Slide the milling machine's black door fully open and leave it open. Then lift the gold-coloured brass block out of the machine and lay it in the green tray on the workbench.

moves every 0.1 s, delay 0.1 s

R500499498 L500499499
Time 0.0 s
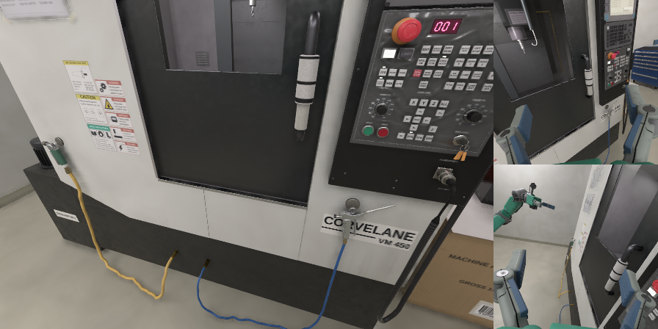C530 R571477312412507546546497589116e651505215 L437476332573507568568493427116e342525261 E510529

E510499
L500498498 E535496
L500498498 E566492
R500498499 E589489
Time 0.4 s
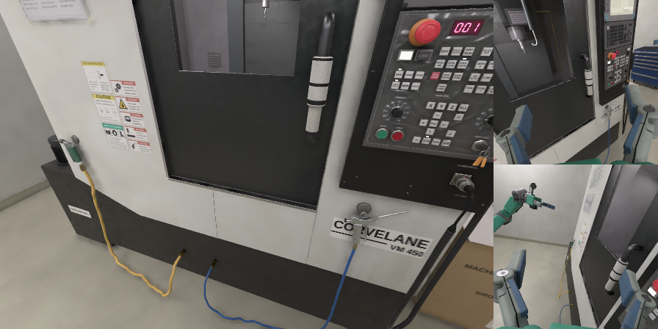C529 R577477306416507553553497585116e650505203 L446476336578507562562493422116e345526273 E515529

E593489
E575491
E545495
hold
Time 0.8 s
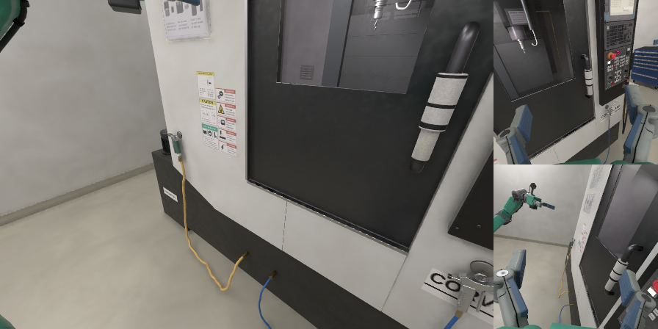C526 R600478273440507580580497560116e631506151 L488477348595507530530493405116e372527325 E535526

hold
hold
hold
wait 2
B501498498
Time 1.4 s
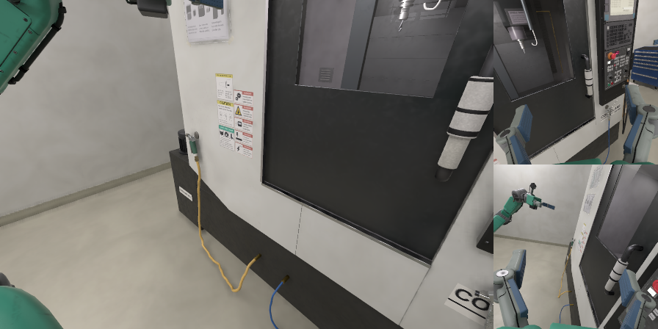C526 R602478268444507582582497557116e628506145 L493477348596507526526493404116e376527331 E538526

B507489491
B514476481
B521464471
B525455464
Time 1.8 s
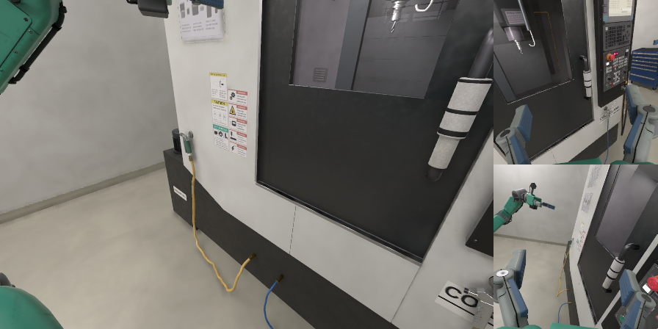C526 R602477268444508582582496557116e631506143 L494477348596506526526492404116e380526329 E538526

B527452461
B526455463
B522464469
B515477478
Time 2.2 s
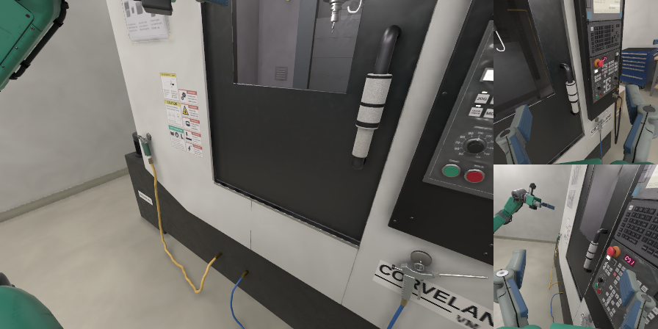C526 R604479267444506582583497556116e628508144 L495477347596508526526493404116e377525331 E538526

B506491490
hold
hold
hold
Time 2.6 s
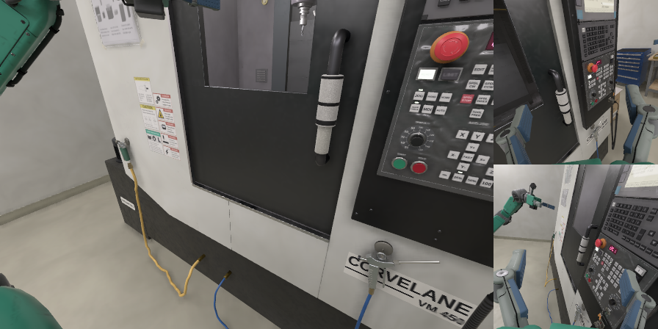C526 R600479269443507582582497557116e625505148 L492477349596507526527493404116e372528332 E538526

hold
hold
hold
hold
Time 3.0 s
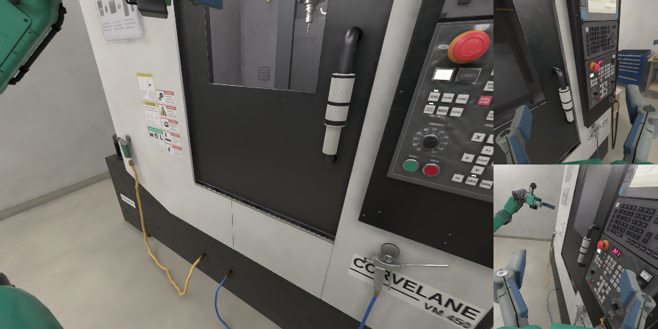C526 R602478268444507582582497557116e628506144 L493477348596507526526492404116e377527330 E538526

hold
hold
R505520498498501501500e507517497 L515514507499492502460 B500500500
R512542496497502502500e510529492 L532529513498485504500
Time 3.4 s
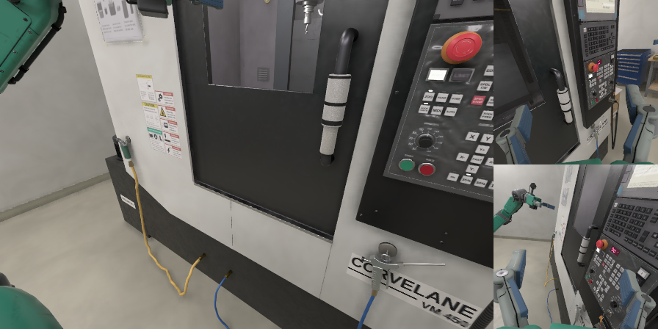C526 R602478268444507582582497557116e627506145 L493477348596507526526493404116e376527331 E538526

R519551494497503503500e508531488 L543534514498482505500
R519550493496503503500e505527488 L543534513498482506500
R515550493496502502500e504526489 L540534513498482506500
R512550493496502502500e503526490 L538534514498481505500
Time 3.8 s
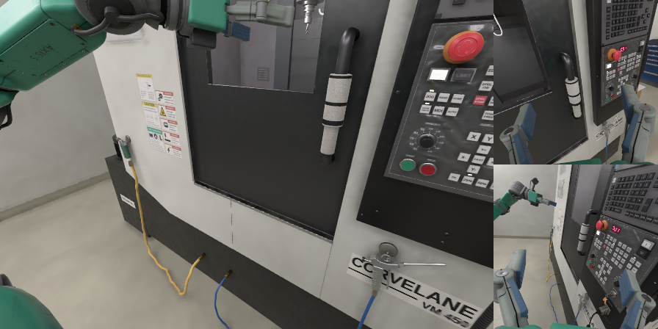C526 R609499267447509584585503553116e631519140 L509491355587515548549492413099e385516334 E538526

R511550494496503502500 L538534514498481505500
R509550494495503501500 L539535515498481505500
R508550494495502501500 L538534515498482505500
R507550493496502501500 L538535515498482505500
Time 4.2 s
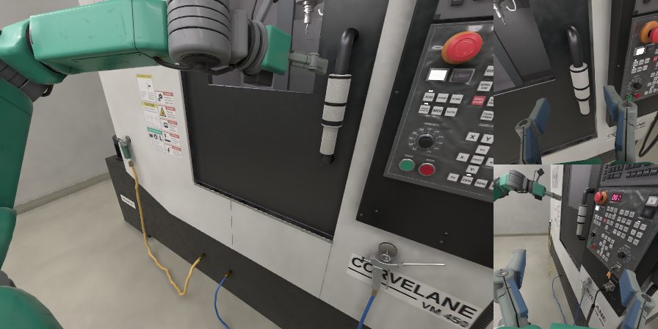C526 R614521265450513586586509549116e631530135 L526506361569523569571495430076e406502340 E538526

R506551493496502501500 L538535515498481506500
R505547493496502501500 L535532513498482505500
R502529496 L521520507499489503500
L505507502
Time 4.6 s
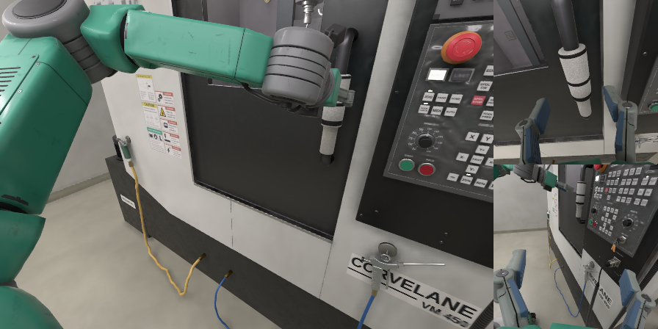C526 R617546262452516586588514546116e630541131 L544523368545531584588499453076e438493342 E538526

R495497500499500499500
L495499500
hold
L500499500
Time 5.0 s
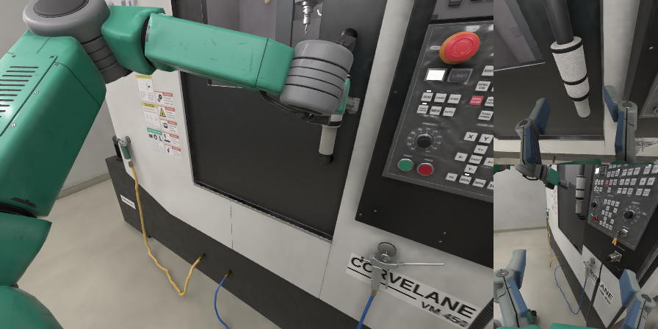C526 R616546262452517586588514546116e630541131 L544523369543531585589500454076e438493342 E538526

hold
R499498498 L499498499
R498497498 L498497499
hold
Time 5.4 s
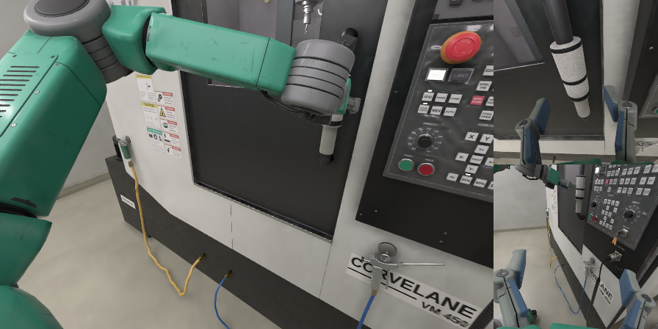C526 R617546262452517586588514546116e630541131 L544523369543531585589500454076e439493342 E538526

hold
hold
R500520496498501500500 L504503511
R502543493496502501500 L509507521
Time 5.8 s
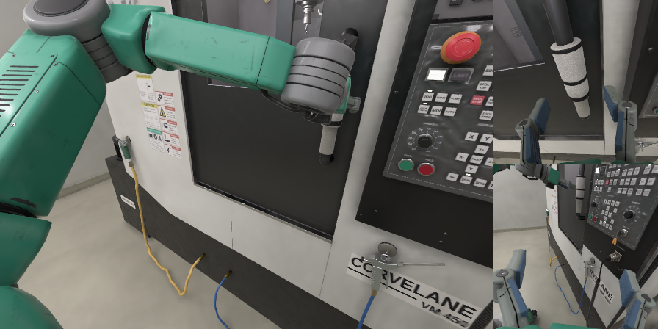C526 R617547261453518586588514546116e630541131 L545523369544531585589500454076e439493342 E538526

R502552492495502501500 L511509525500499500500
R500551491495502500500 L511508525
R499551490495502500500 L510508525501500500500
R499551491495501500500 L508507523501500500460
